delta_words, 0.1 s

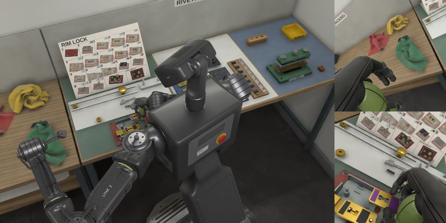R -170 1289 1069, -24 97 -8, -40 -2 92, 15, tips 17 26 107, 18 66 109, 6 45 63, -10 42 56, -22 42 51. L -481 1069 692, 0 100 1, 60 0 -80, 36, tips 15 -21 125, 24 -72 126, 6 -72 126, -10 -40 66, -22 -39 60. Base. Camera 2169, -2 76 65, 100 2 0

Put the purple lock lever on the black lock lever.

R left 20 down 6 near 37 tipnear 1 tipleft 2 close 15t500507497i501492496m500500500r500500500l500500500 L right 0 open 1i500500500m500500500r500500500l500500500 B500500500
